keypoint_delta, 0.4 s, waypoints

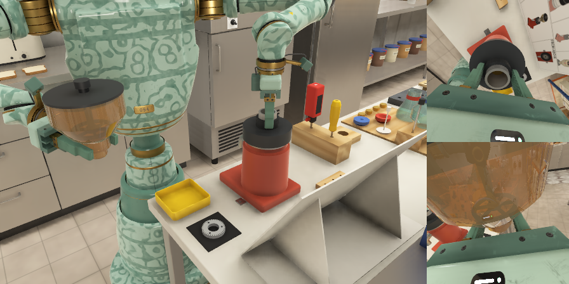R -219 294 530, 86 18 -48, -48 -1 -88, 52. L 130 362 771, 1 100 -1, -13 -1 -99, 58. Base. Camera 1374, -2 49 87, 100 3 0

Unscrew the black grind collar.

R500500500495499490504499508 L499499499555500526443501473 B500500500
